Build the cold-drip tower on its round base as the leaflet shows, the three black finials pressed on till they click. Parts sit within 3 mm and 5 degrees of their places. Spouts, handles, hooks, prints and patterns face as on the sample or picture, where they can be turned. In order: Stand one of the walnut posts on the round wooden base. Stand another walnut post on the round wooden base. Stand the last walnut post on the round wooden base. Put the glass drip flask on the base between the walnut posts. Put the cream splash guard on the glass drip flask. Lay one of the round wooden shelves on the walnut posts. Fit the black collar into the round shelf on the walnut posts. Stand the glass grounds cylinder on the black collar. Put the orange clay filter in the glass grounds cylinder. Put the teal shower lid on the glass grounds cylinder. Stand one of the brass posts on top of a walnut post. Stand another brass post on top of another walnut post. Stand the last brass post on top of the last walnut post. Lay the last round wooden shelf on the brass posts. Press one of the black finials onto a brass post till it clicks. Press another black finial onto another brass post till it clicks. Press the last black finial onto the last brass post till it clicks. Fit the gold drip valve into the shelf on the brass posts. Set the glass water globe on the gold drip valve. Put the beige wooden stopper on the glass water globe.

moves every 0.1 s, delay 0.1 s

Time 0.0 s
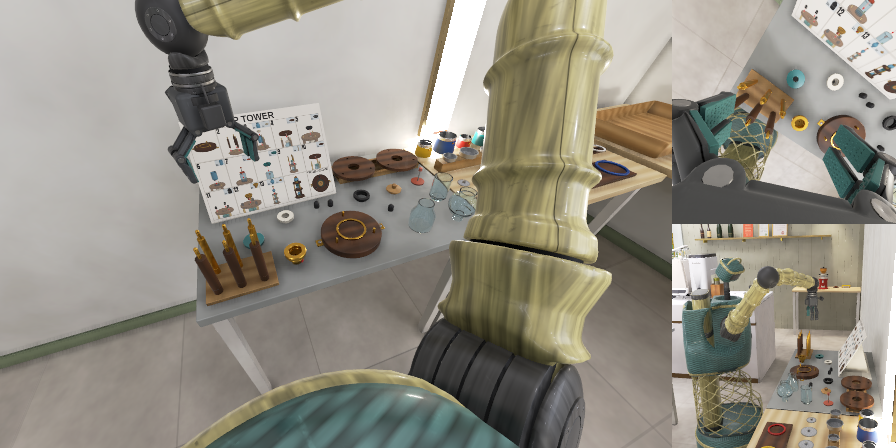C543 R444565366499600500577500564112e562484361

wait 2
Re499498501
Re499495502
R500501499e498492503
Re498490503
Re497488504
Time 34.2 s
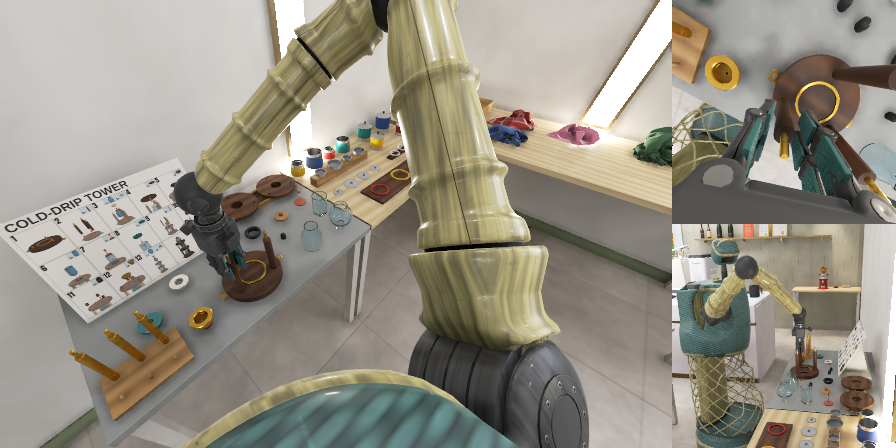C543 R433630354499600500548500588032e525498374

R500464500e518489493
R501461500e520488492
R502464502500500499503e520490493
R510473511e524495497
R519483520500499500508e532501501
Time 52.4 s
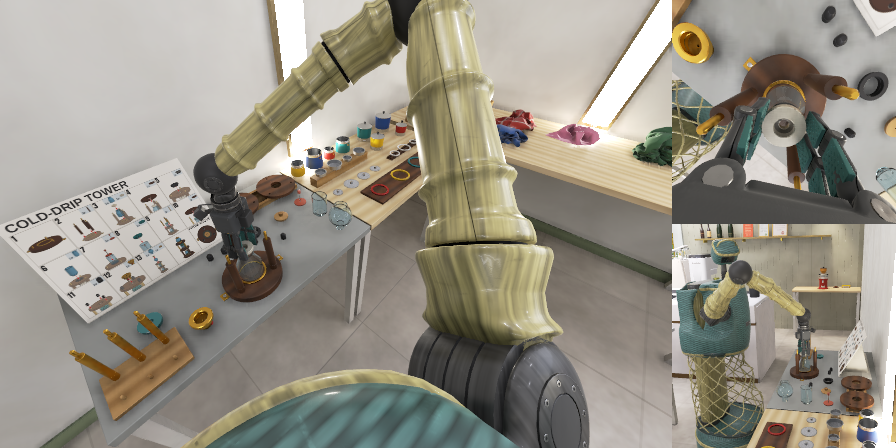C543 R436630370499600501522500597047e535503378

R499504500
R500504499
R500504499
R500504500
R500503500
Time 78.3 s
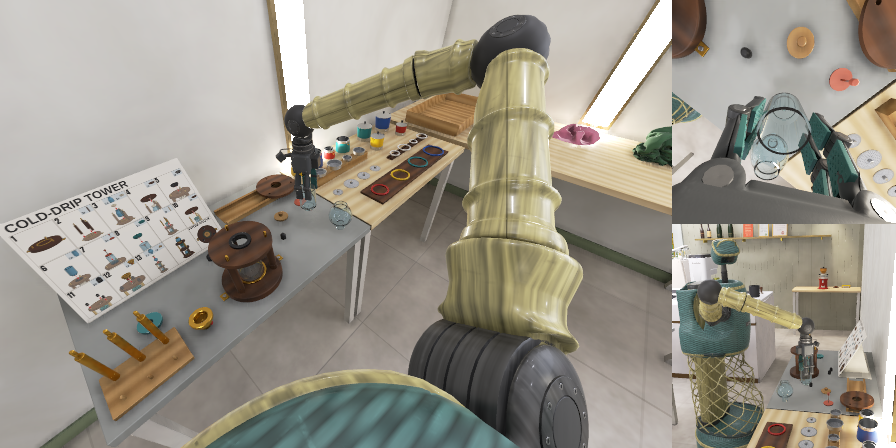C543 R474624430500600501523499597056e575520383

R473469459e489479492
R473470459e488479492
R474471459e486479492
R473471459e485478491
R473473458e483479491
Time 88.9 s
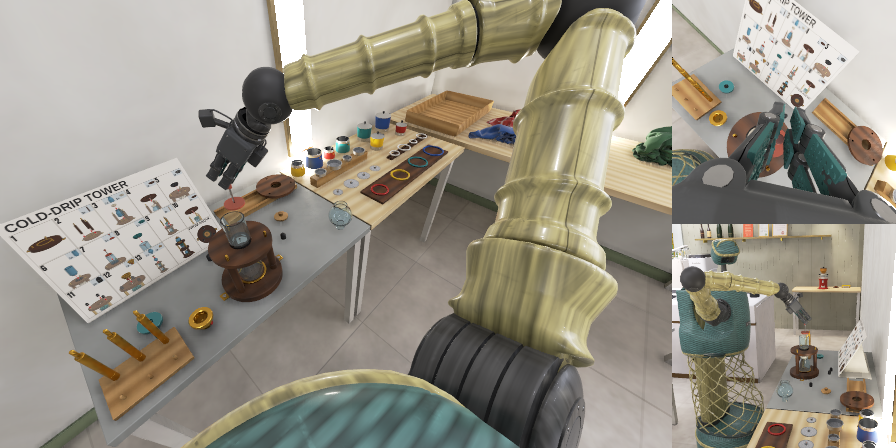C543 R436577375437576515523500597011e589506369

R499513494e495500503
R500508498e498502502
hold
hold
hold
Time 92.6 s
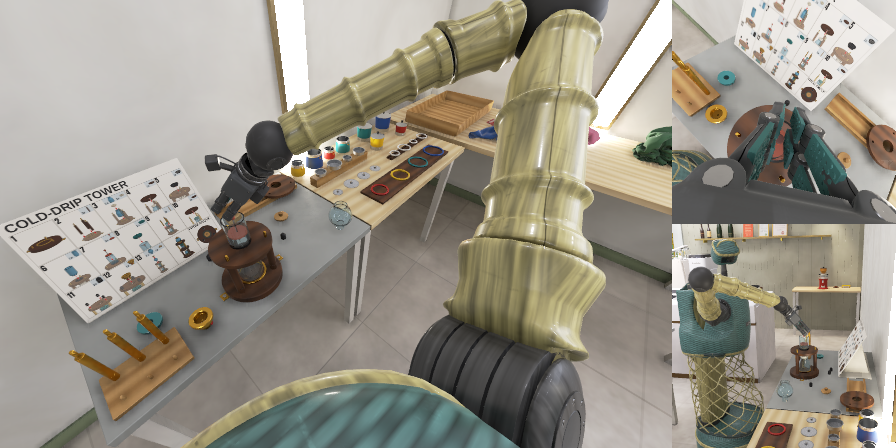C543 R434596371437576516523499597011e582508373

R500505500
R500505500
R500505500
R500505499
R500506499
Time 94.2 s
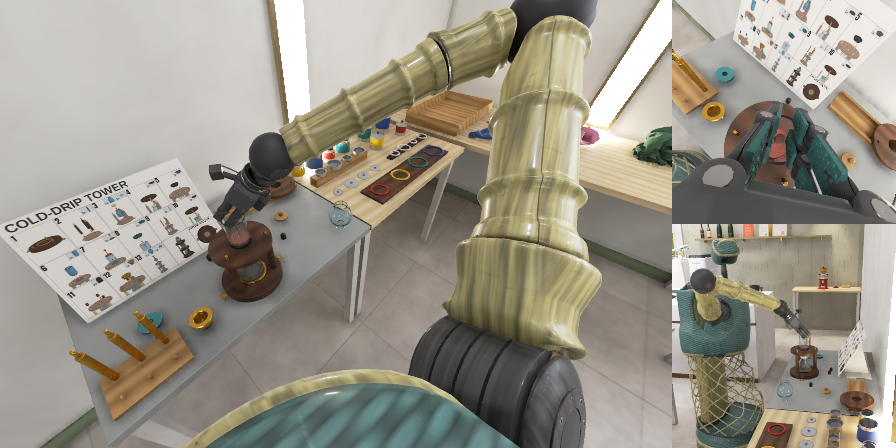C543 R435601371437576516523499597017e580510375

R500491500
R499483499
R497475497500500499500
R490476493500500496507e488481492
R479485486499500493500e467475495
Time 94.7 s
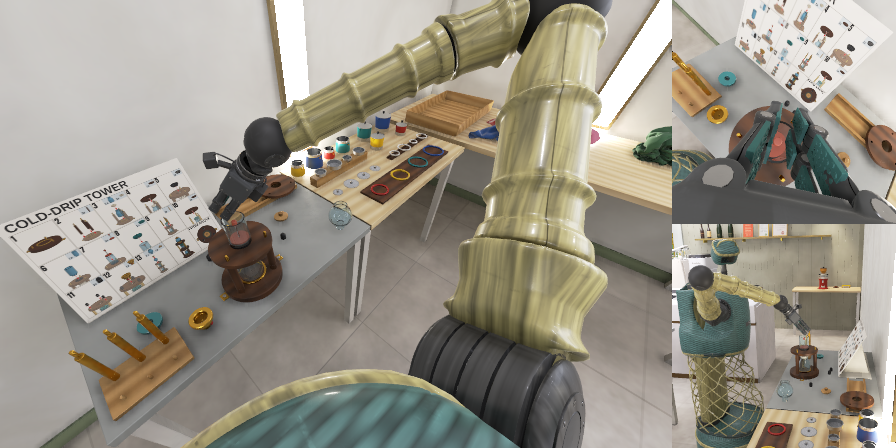C543 R434593370438577516523499597017e581506372

R470499480498500490513e448471496
R466508477497501489500e438473496
R469512479497501490504e441481497
R476513483498500492500e452489499
R478517485498500493506e455494500
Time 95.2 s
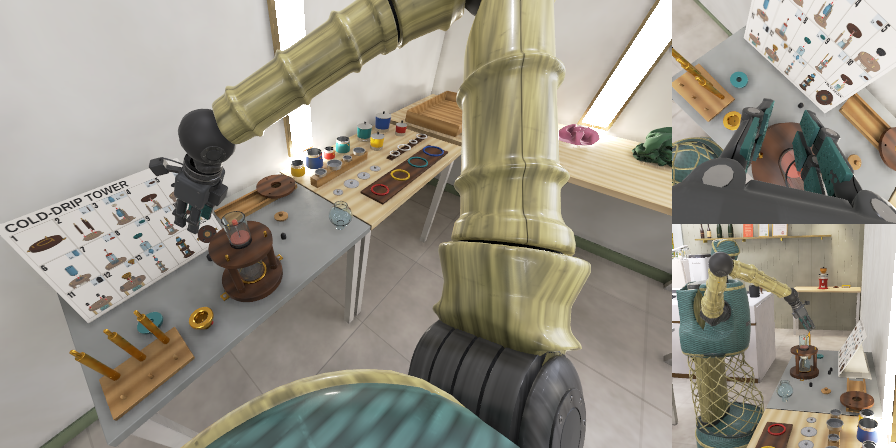C543 R419594360452587513523499597036e556493370

R475523482497500492500e447497500
R470530479497500490508e437501499
R466533477498500489500e432505498
R466533477497500489507
R467533477497500489500
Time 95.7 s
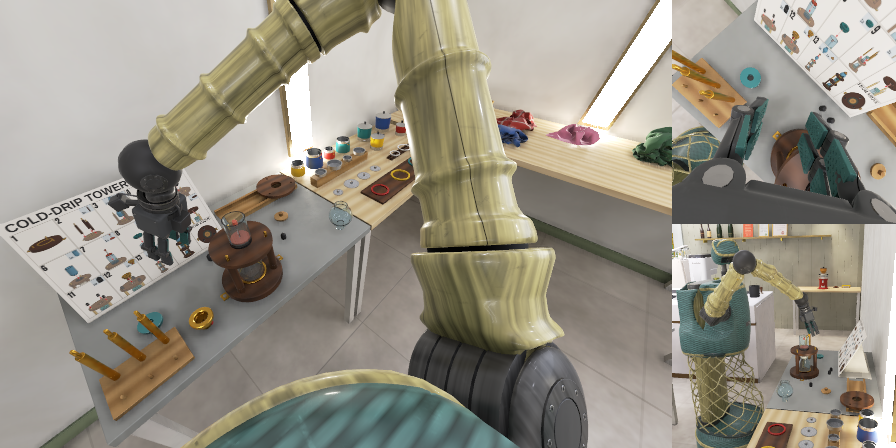C543 R403609349469595509523499597054e525492369

R467533477497500489507e436518495
R467533478497500489500e439523495
R472530481498500491503e448523494
R479527486499500493500
R484529488499500495503
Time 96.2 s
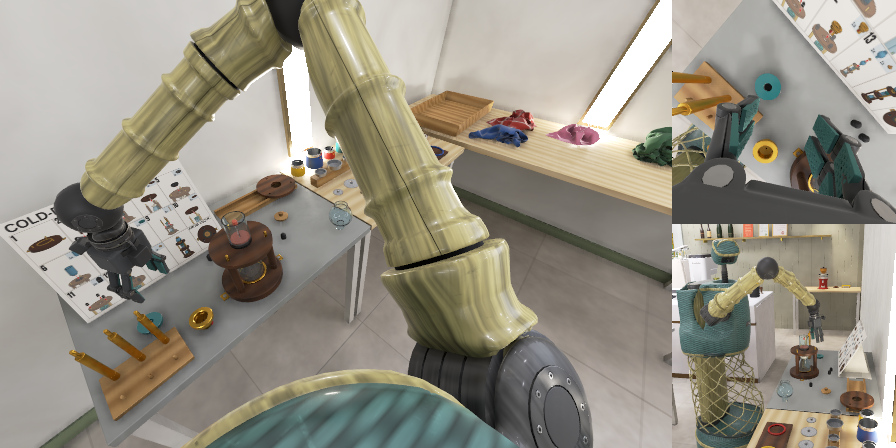C543 R388625339487599504523499597069e492502366

R485537489498500495500e466525498
R485543490498500495503e465530498
R485542491499500496500e467530497
R488533492500500497500
R493522494500500498500
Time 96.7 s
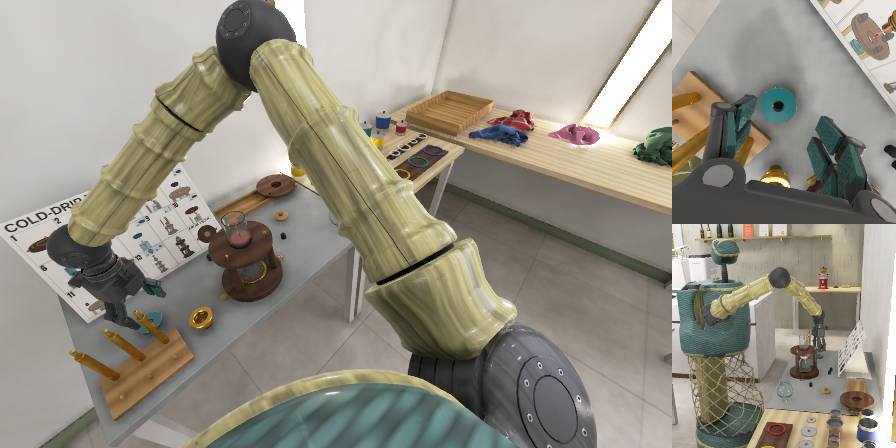C543 R379647333498600501523500597076e473516364

R496512497
hold
hold
hold
hold
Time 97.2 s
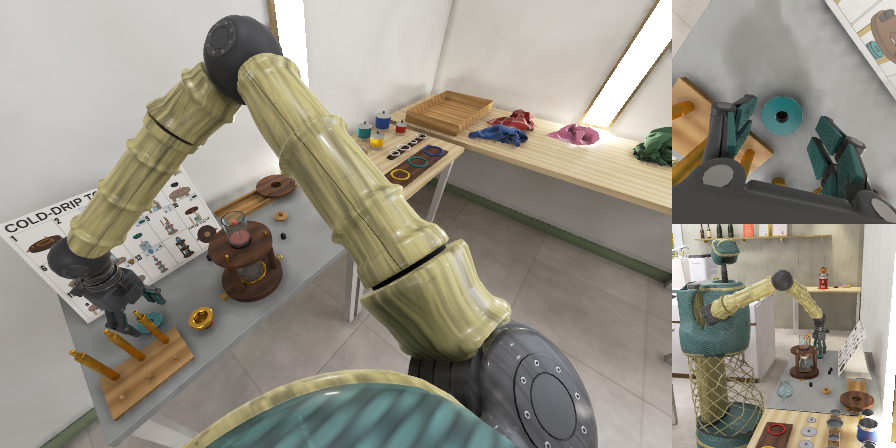C543 R377651332499600501523499597076e467520363

R500504499
R500508499499500500500
R500513499
R500516500e495512503
R500514499500499499500
R500509499500499500470
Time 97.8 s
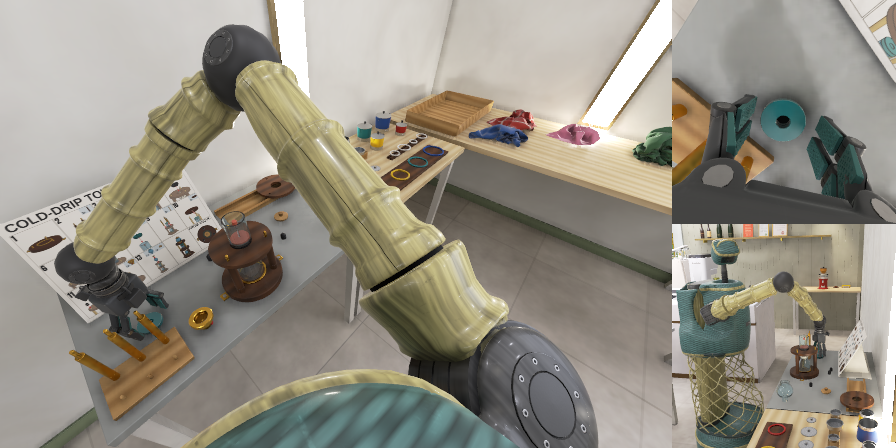C543 R377656331499600500523500597076e465524363

R501504499500500500500
R501501500
hold
hold
hold
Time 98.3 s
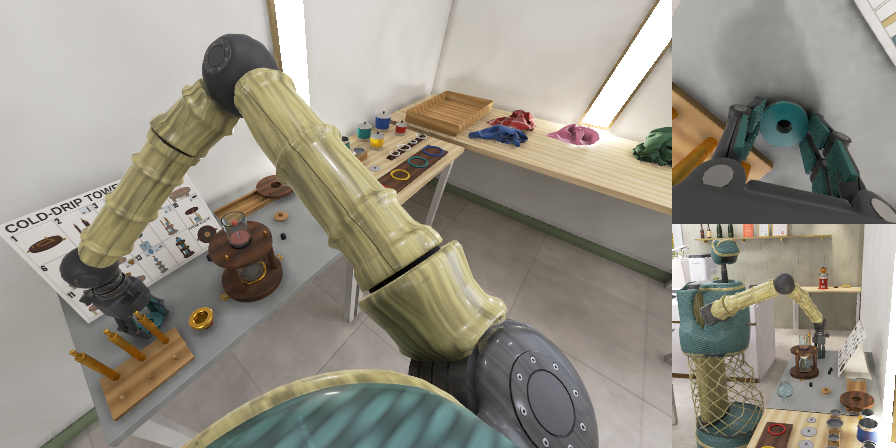C543 R377659331500600500523500597055e464526364

hold
R500495500
R501487500
R505475503500501500500
R510465507e522479505
R517459512500502500500e531476508
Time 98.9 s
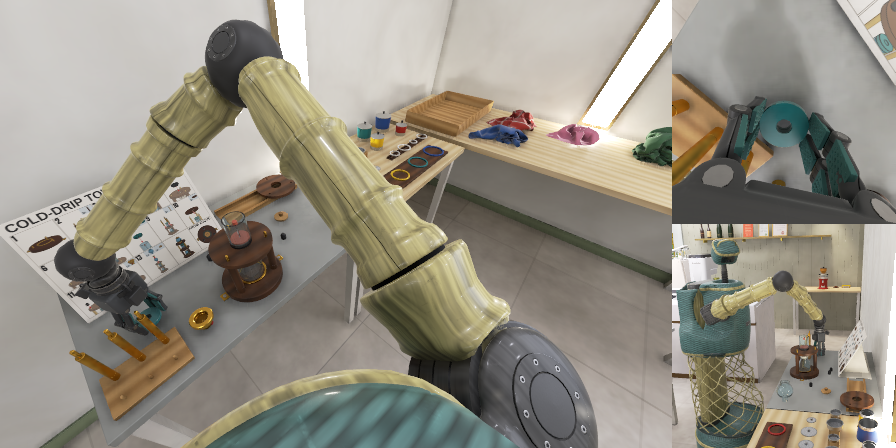C543 R379652332500600500524500597055e467522364

R524458515500503500500e537474509
R527458518500504500500e540474509
R528459519500504499500e541475508
R528460519500503499500e542477506
R528460519500503499500e543479505
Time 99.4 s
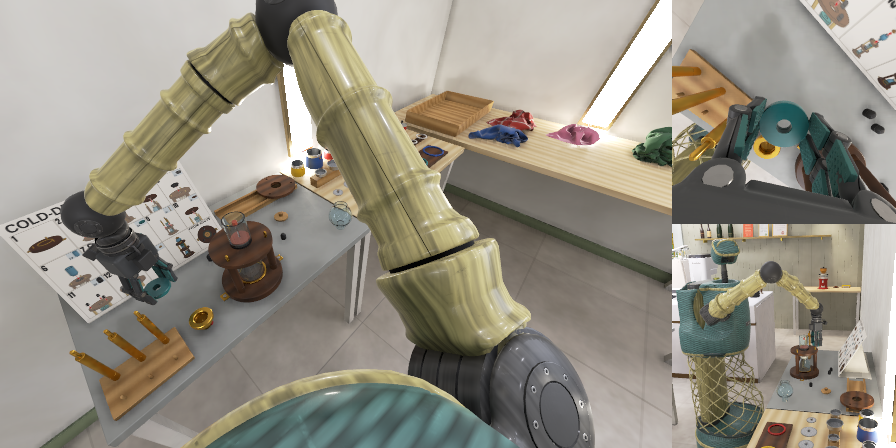C543 R392629341499600500529500596055e487508368

R529459519500504499500e543480504
R529459519500504499500e544481503
R528460519500504499500e544483502
R528461519500504499500
R529461519500504499500
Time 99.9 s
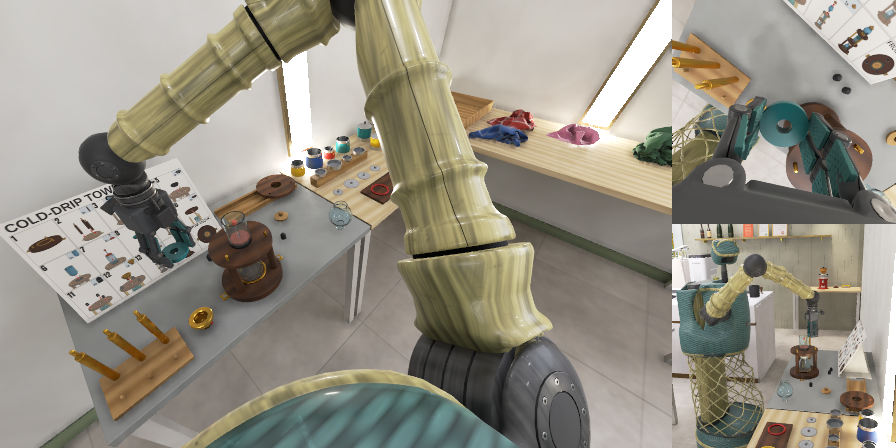C543 R406610350499600500535500594055e511497370

R529464520500504499500e543490500
R529473519500503499500
R529482520500503499500
R533488522500504500500e539500503
R536491524500505500500e542503504
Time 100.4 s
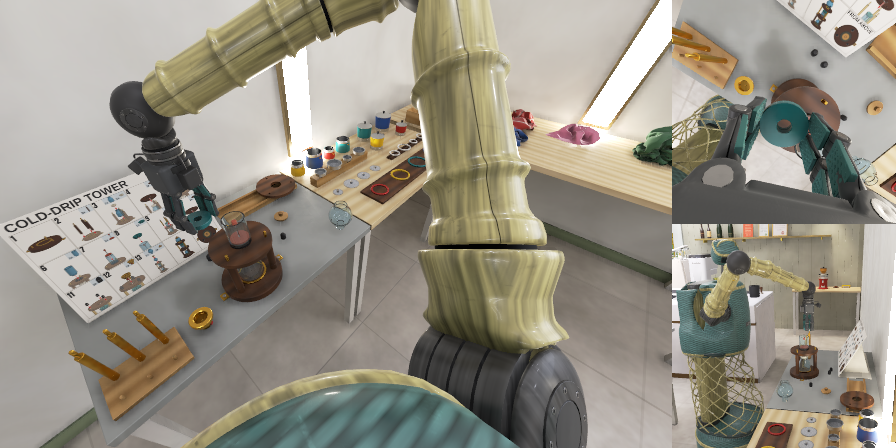C543 R423593362499600500542500591055e533492370

R533500522500505499500e534506504
R524509516500503499500
R512514508
R503512502
R500507500
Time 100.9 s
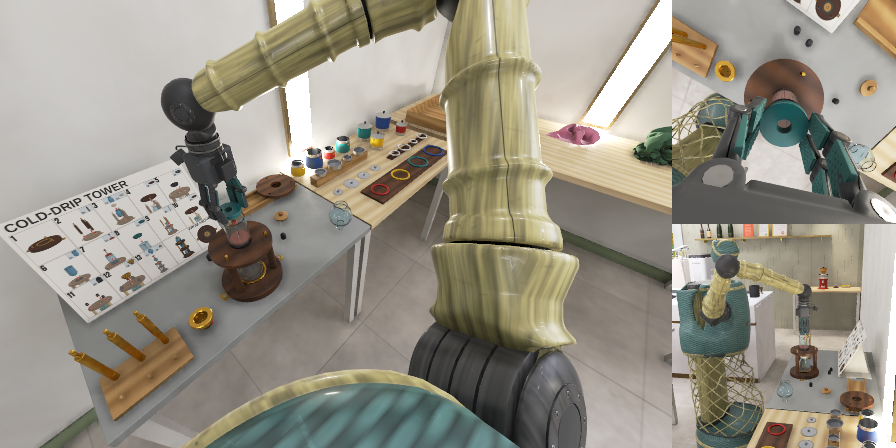C543 R436595370500600500547500588055e548495372

R500503500
R500500500500501500500
hold
hold
R500500499
hold
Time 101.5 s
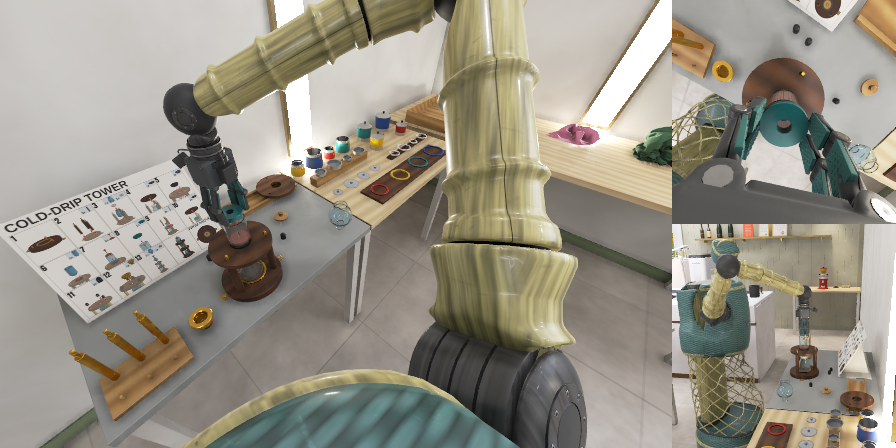C543 R436597370500600500547500588055e548495373

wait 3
R500500499
R500502498
R499503498501500501500
R499504499
R500504500
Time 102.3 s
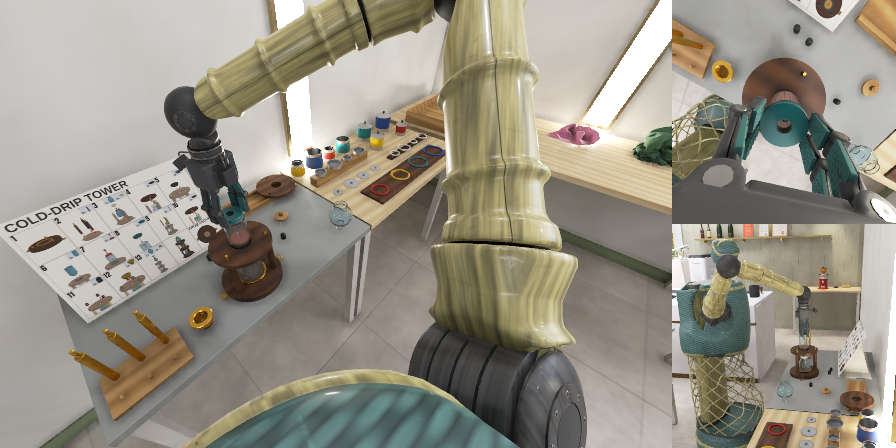C543 R436598370499600501547500588055e548495373

R500505500
R500505500
R500500500
hold
hold
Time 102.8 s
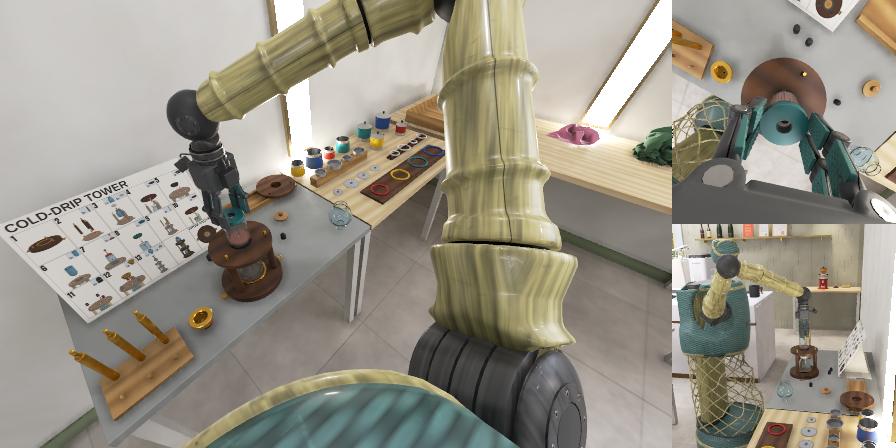C543 R436599370499600501547500588054e547495373

R499500499
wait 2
R500499500
R500497500
R500495499
R500495499
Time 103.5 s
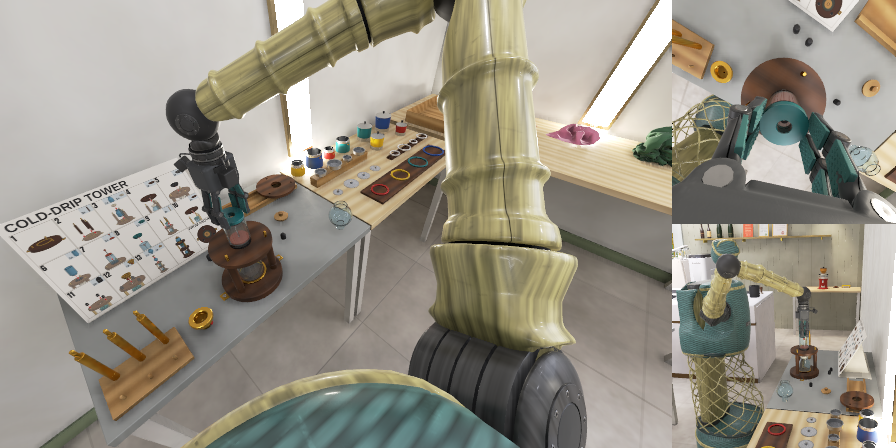C543 R436599370499600501547500588054e547495372

R500495500
R500497500499500499500
hold
R499499500500499500500
hold
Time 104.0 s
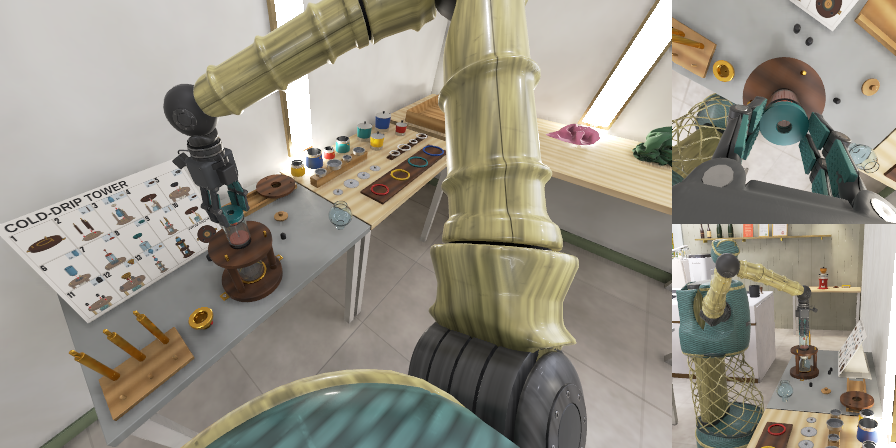C543 R436597370500600500547500588054e547494372

hold
R500500499
R500502499500501500500
R500503499
R500504499
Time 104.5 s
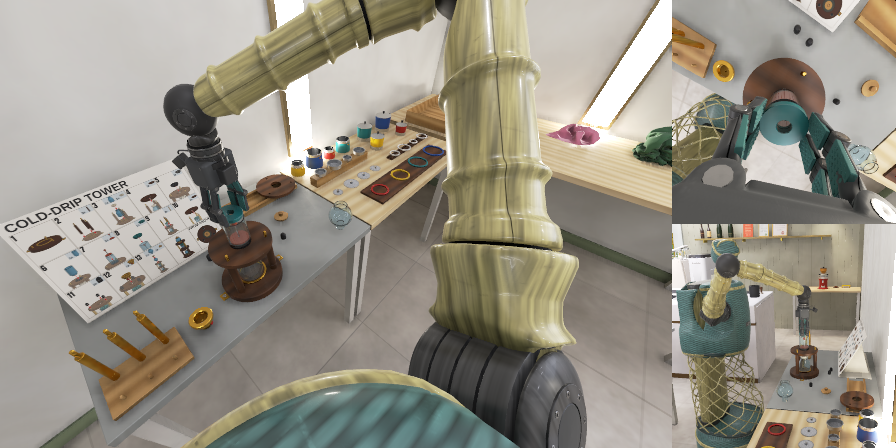C543 R436597370500600500547500588054e548494372

R500505499
R500505500
R500505500
hold
R500500500
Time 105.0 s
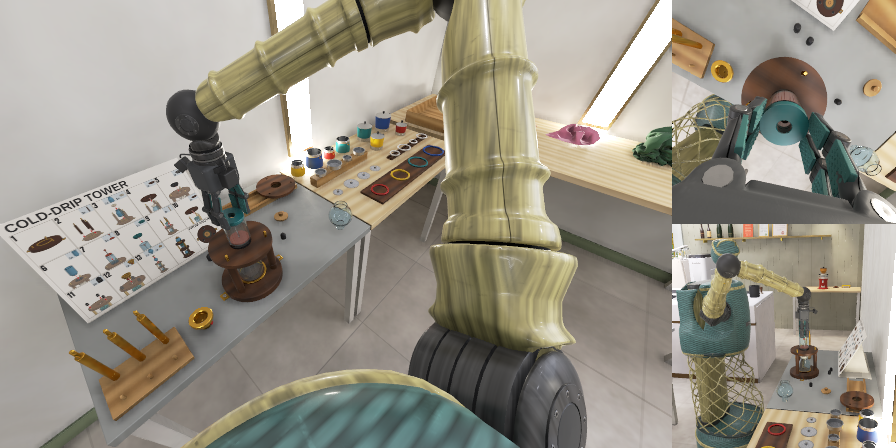C543 R436599370499600500547500588054e547495372

hold
hold
hold
hold
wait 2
R499499499499500497500
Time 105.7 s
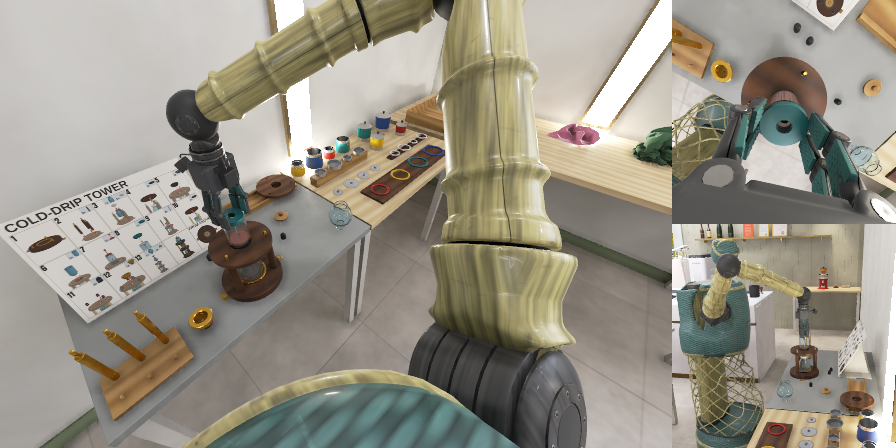C543 R436599370500600500547500588054e547495372

R499499499498500495500
R498500499498500494500
R499500499498500494500
R499501500
R500503500
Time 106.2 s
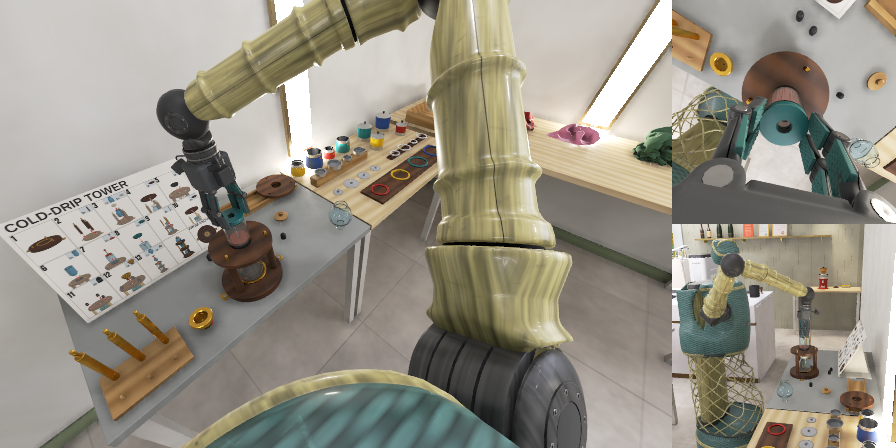C543 R436599370508600497547499588054e542494372

hold
hold
hold
R500501500500500500516
hold
hold
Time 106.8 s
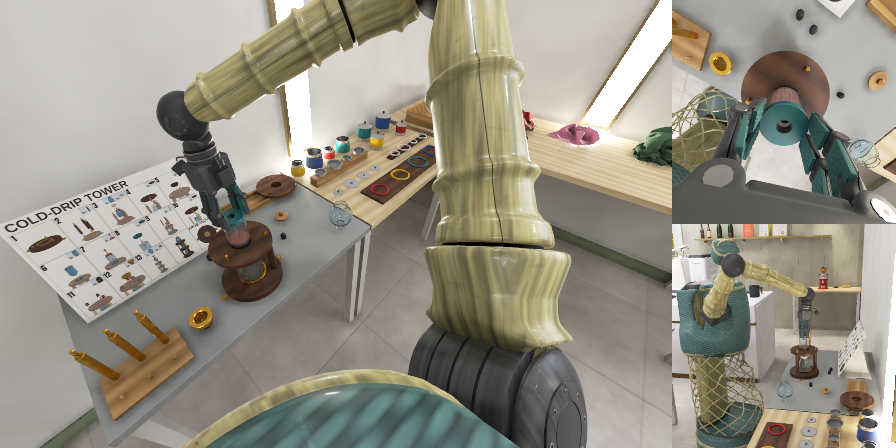C543 R436600370508600497547499588056e541494372

hold
R499498499
R499492499
R499486499
R497479495500500500497e503494495
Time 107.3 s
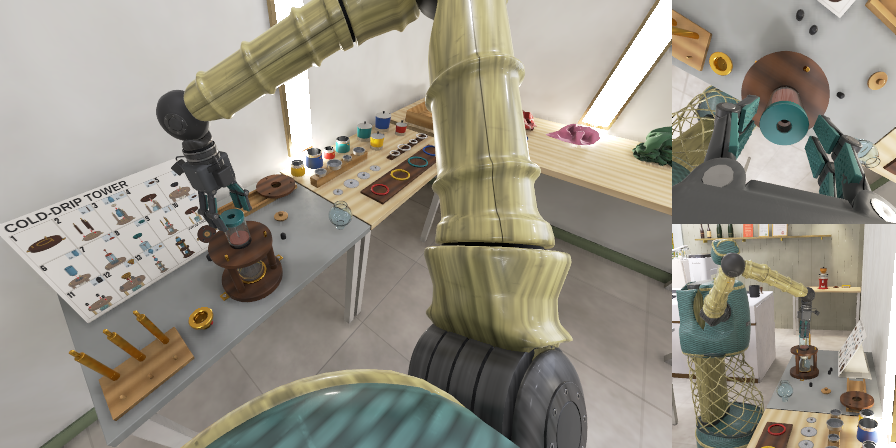C543 R436600370508600497547499588070e541494372

R492477490500500500491e498493494
R482486479500500501500e486491493
R473498468501500501492e473490492
R467507460501500502500e464491491
R466513458501500502493e460493490
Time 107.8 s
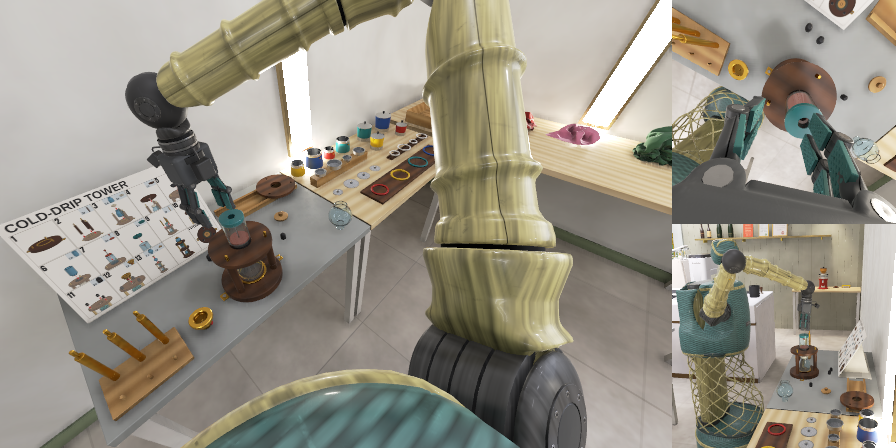C543 R429591361507600497547499588053e536490368

R467516459501500502500e458496490
R468519460500500502493e458498490
R468521460500500503500e457499489
R468522460500500503493e456500487
R468522460501500503500e455501485
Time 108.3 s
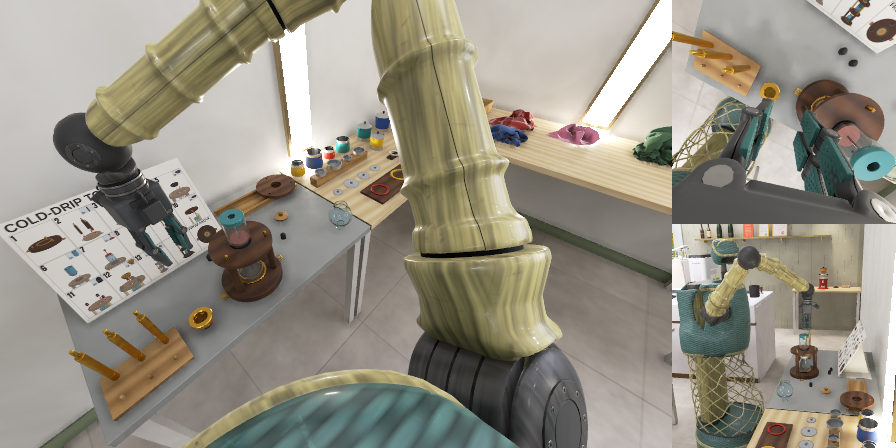C543 R411600340504600499547499588038e513487362

R469523461501499503495e455504484
R472524465e458505485
R477524472500500502500e464507487
R485520483
R494515492
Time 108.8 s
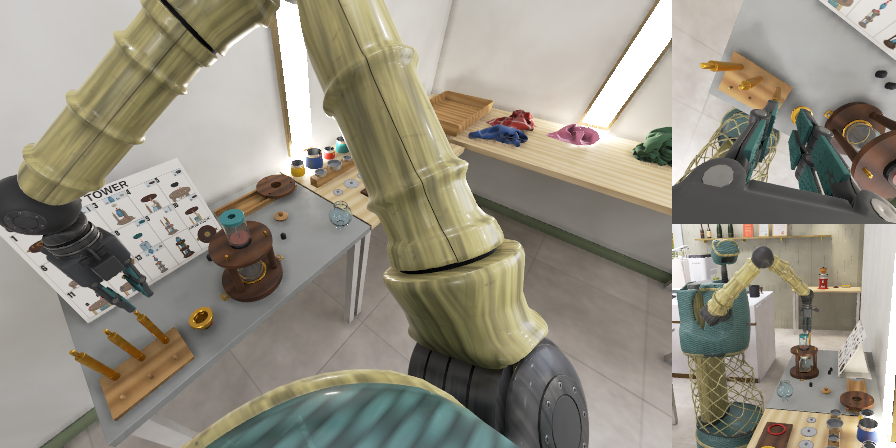C543 R396613321501600501547499588025e490489354

R499508498
hold
hold
hold
hold
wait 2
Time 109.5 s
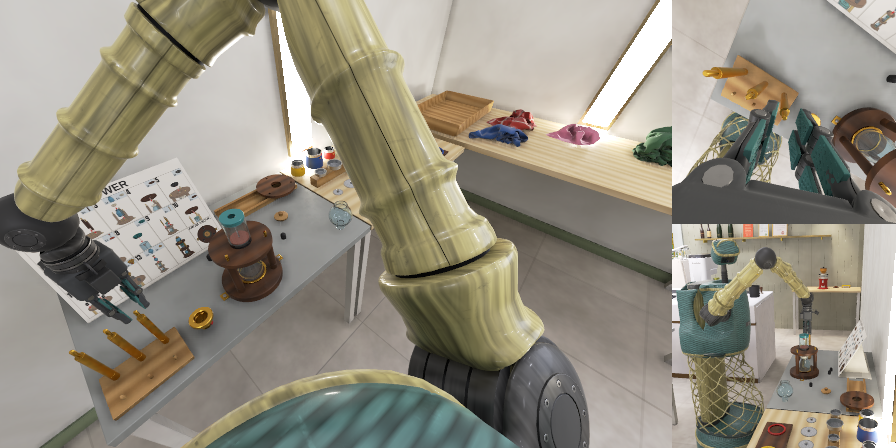C543 R394617319500600500547500588025e486490353

R500499501
hold
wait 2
R500504499
R500510499
R500518500
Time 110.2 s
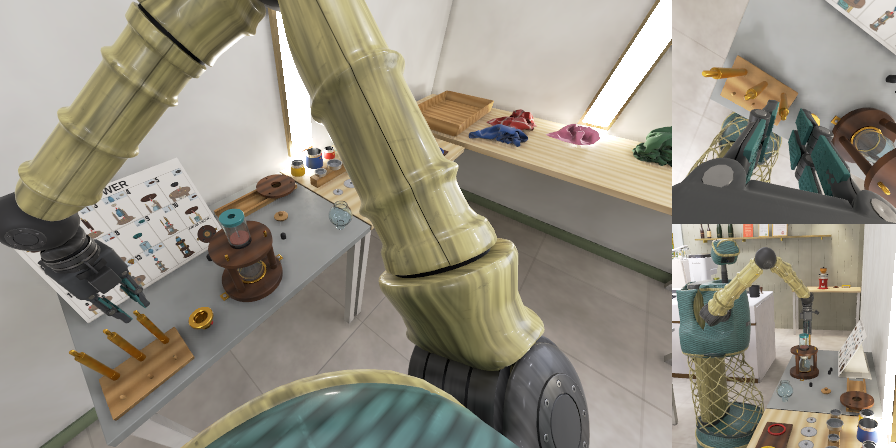C543 R394617319500600500547500588025e486490353

R500524500e489511503
R500527500e487512504
R500526500e487511502
R500518499
R500510499500500500475
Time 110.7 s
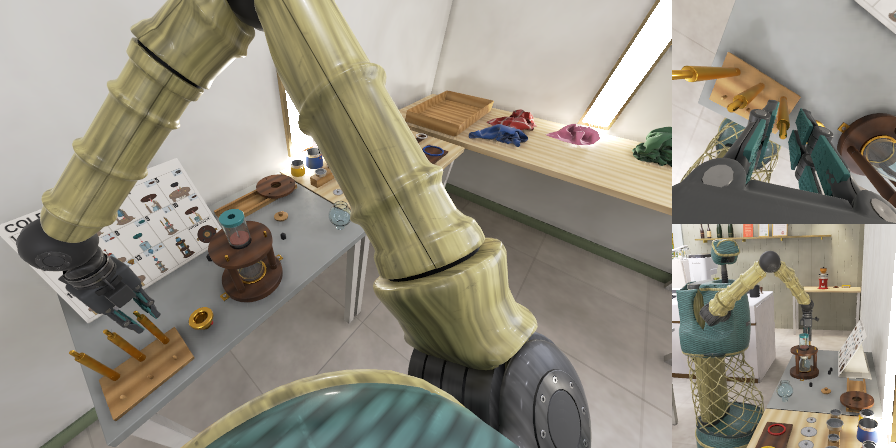C543 R394630319500600500547500588025e480496354

R500504500
R500503500
hold
hold
hold
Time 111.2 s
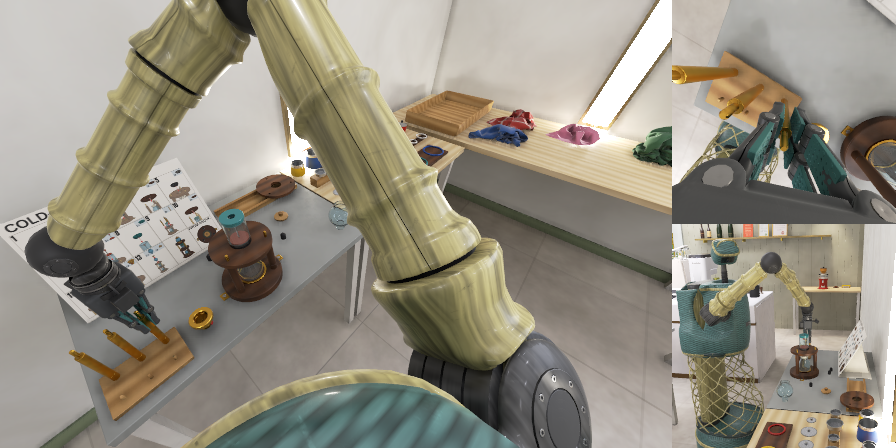C543 R394632319500600500547500588011e478497354

R500501500
R500495500
R501487500
R506475501
R515468503e528484504
R529466506e540481507
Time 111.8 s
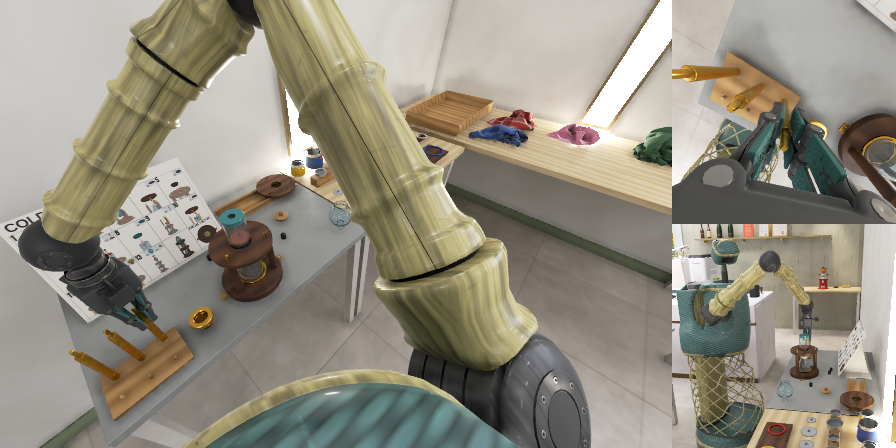C543 R395627319500600500547500588011e482493353

R541470510e549480508
R547472513e555482509
R548473515e558485509
R547473518e561488509
R545473521e562492509
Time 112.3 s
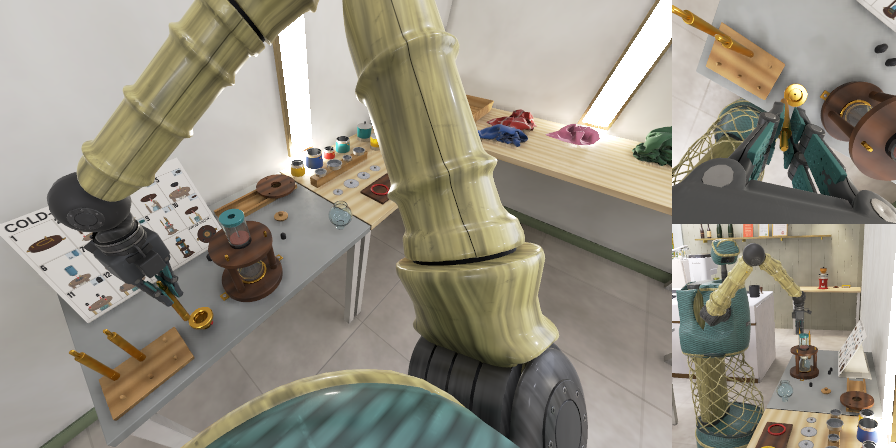C543 R416611325499600500547500588011e508484357

R543472525e563496508
R541472529e563500507
R536472533e560504506
R531473538e555507506
R526476544e548511507
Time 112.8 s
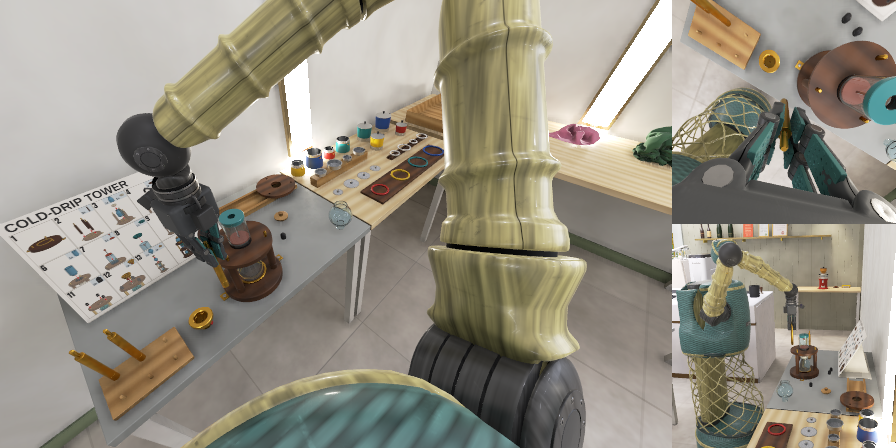C543 R438596339499600500547501588011e542482362

R522480549e541513507
R518484552e534514507
R515487552e527514507
R512495546e518513507
R509503537e511512507
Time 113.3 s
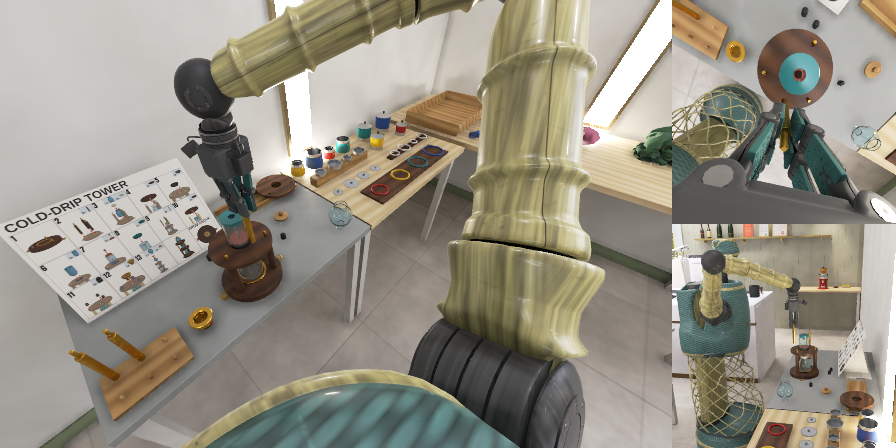C543 R450586364499600500547501588011e564490366

R504510523
R501513510
R500509502
hold
hold
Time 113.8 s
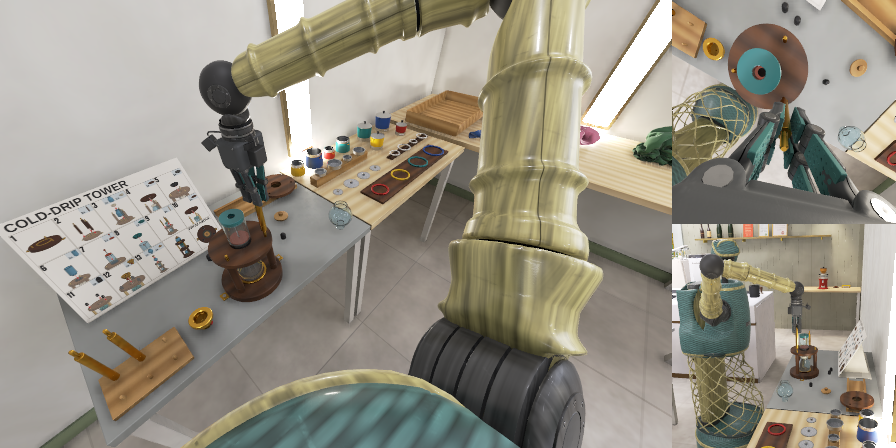C543 R452589375500600500547500588011e566494369

hold
hold
R499501499
R499502499
R499504500
R499505500
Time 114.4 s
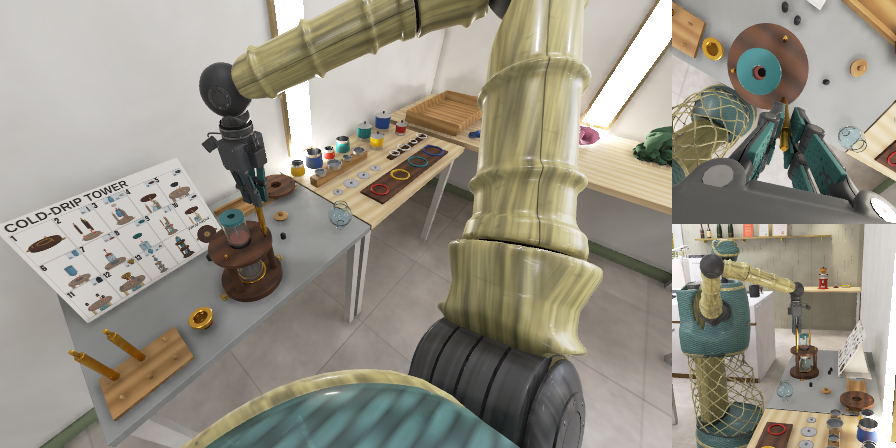C543 R452590375500600500547500588011e566494369

R500505500
R500504499
R500506499
R500507500
R500508500
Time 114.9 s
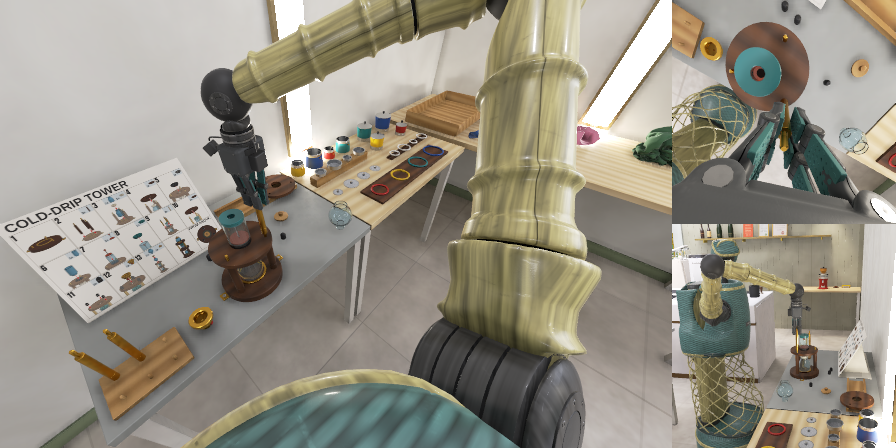C543 R452592375500600500547500588011e565494369

R500508500
R500509500
R500509500
R500509500
R500509500e500505504
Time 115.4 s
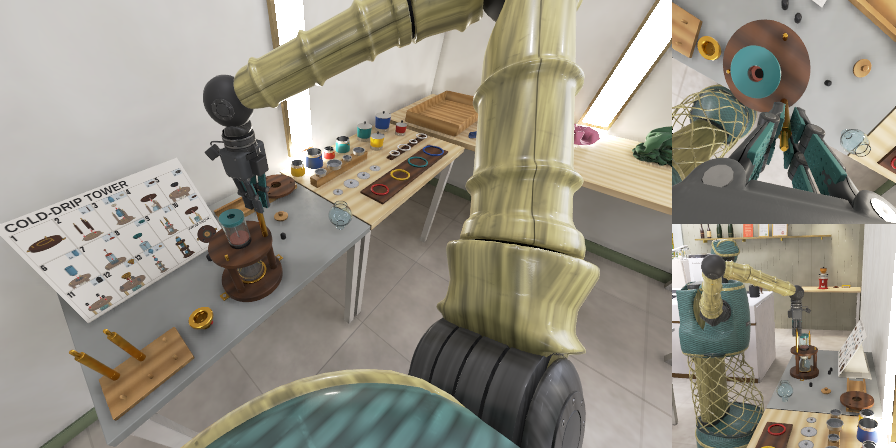C543 R452595375500600500547500588011e564495370

R500510500
R499500501
R500500501
R500500500
hold
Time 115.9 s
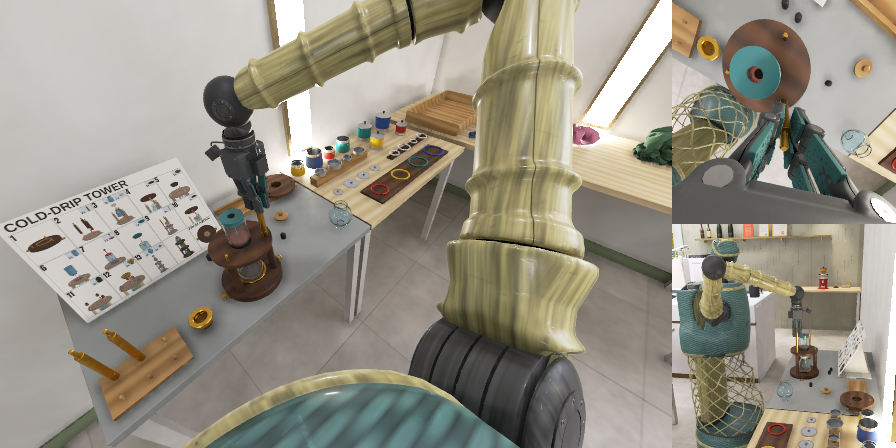C543 R452595375500600500547500588011e564495370

hold
hold
R500500500500500500514
hold
hold
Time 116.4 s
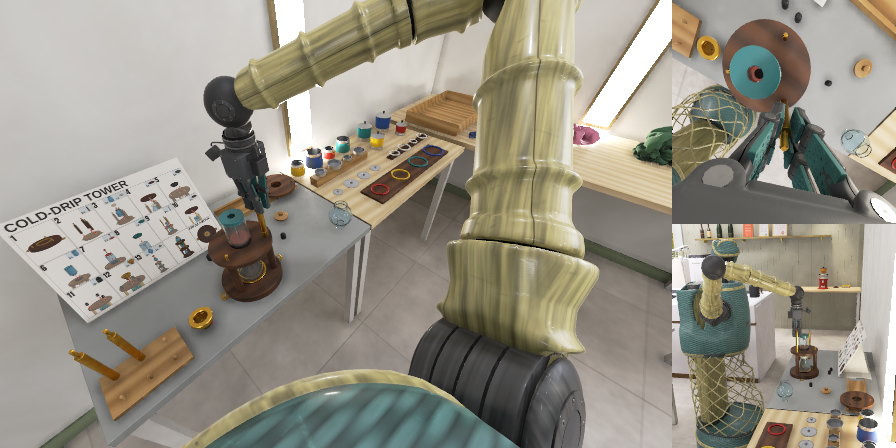C543 R452595375500600500547500588014e564495370

hold
hold
R500496499
R500490499
R500478500
R500466500
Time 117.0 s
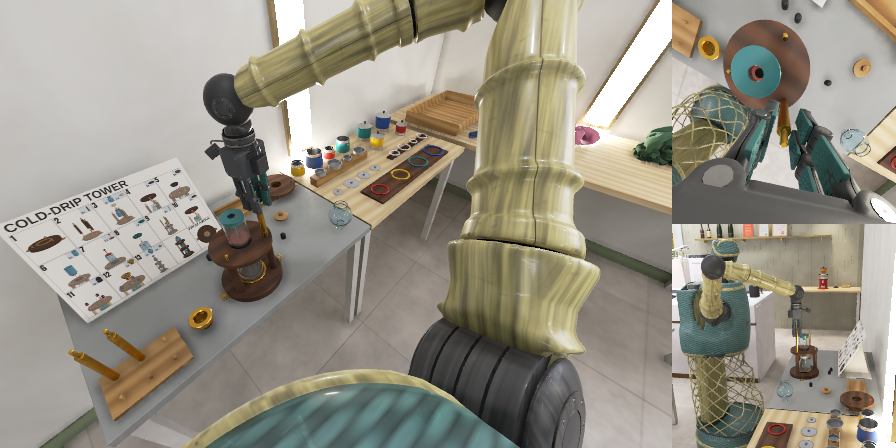C543 R452594375500600500547500588025e565495369

R498462497e507490490
R495465495e503491492
R489478490e493491494
R481495482e481489496
R472509473e469489498
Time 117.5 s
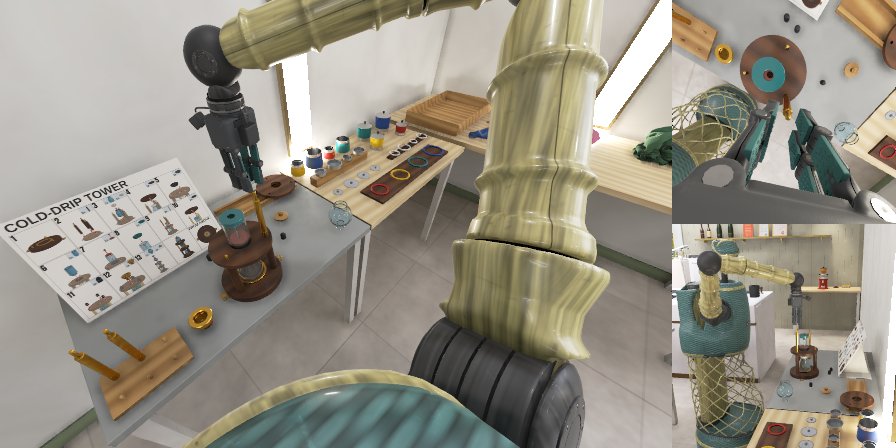C543 R450577373499600500547500588025e566490365

R466516467e460489498
R464520465e455490497
R464520464e454491496
R464520464e453493496
R463520464e452494494
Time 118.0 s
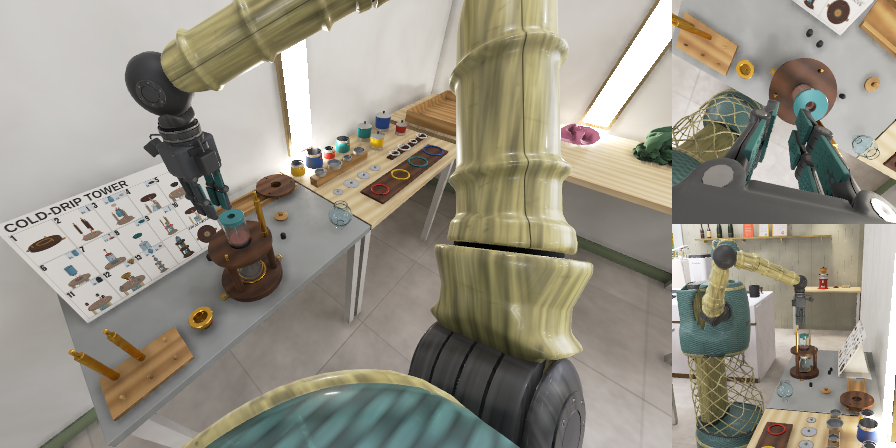C543 R433584356500600501547499588025e545484363

R463521464500501501500e451496493
R463521464e451498492
R464520464e450499490
R464520464e450501488
R463520464e450503486
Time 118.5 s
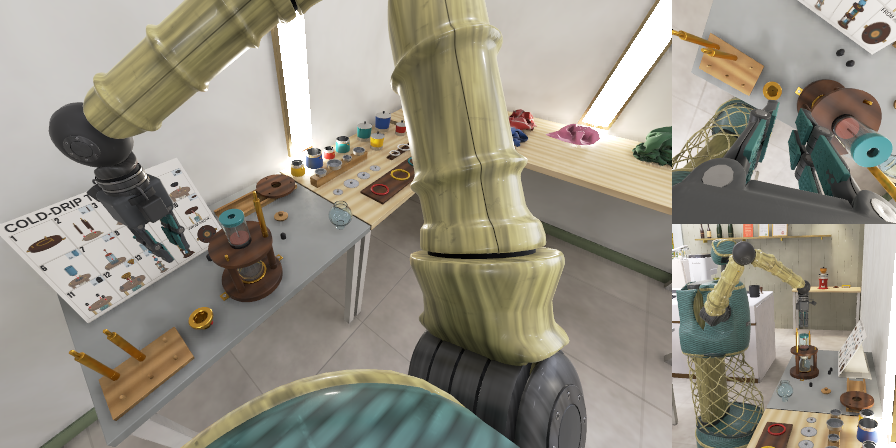C543 R413595337500600501548499588025e517482358

R463521464e450505485
R463521464e451507484
R464521465e452509483
R466522467e455510483
R470523471e459511485
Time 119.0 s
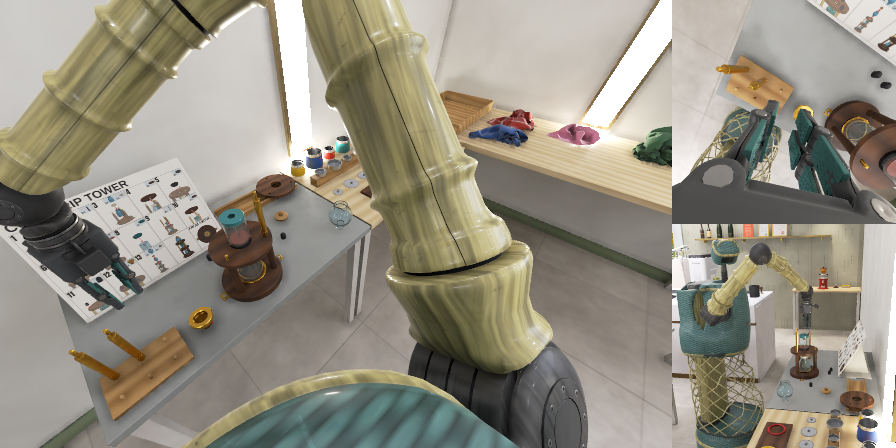C543 R396605320500600501548499588025e490484349

R479522480
R490518490
R497511497
hold
hold
